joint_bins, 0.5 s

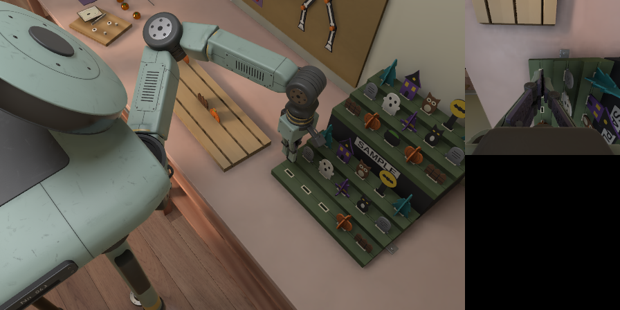R joints -48 110 77 120 66 91 20, 601 -113 909, 0 1 -100, 100 -8 0, 2. Torso joints 590. Base. Camera 73 -475 1800, 37 42 -83, 75 -66 1

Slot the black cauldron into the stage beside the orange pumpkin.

199 124 144 103 139 127 82 1 128 128 128 128
